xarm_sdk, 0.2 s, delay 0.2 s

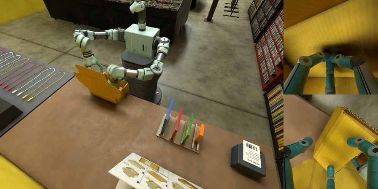R 562 -142 130, 13 15 -98, -1 99 15, 82, tips 0 -50 147, 41 22 147, -43 25 147. L 574 -1 14, 0 -26 -97, -17 95 -26, 0, tips 0 5 142, 6 -5 144, -6 -5 144. Base. Camera 1077 484 768, -59 -27 -76, -42 91 0
right.set_servo_cartesian([561.9, -141.7, 130.2, 171.3, 7.5, 179.3])
right.set_gripper_position(489)
right.move_thumb(0.0, -50.2, 146.7)
right.move_index(41.4, 22.5, 146.7)
right.move_middle(-42.8, 24.7, 146.7)
left.set_servo_cartesian([574.1, -1.0, 14.5, -165.1, -2.2, -170.6])
left.set_gripper_position(0)
left.move_thumb(0.0, 4.7, 142.4)
left.move_index(5.9, -4.7, 144.1)
left.move_middle(-5.7, -4.9, 143.7)
base.move(0.0, 0.0, 0.0)

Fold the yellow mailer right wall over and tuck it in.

right.set_servo_cartesian([566.5, -136.0, 90.5, 175.9, 0.0, 179.8])
right.set_gripper_position(503)
right.move_thumb(0.0, -50.5, 146.9)
right.move_index(43.3, 27.8, 146.5)
right.move_middle(-43.1, 24.8, 146.8)
left.set_servo_cartesian([574.4, -1.6, 4.2, -165.2, -2.6, -170.8])
left.move_thumb(0.0, -0.8, 140.0)
left.move_index(-5.1, 2.8, 137.0)
left.move_middle(4.2, 2.1, 137.7)
base.move(0.0, 0.1, 0.0)
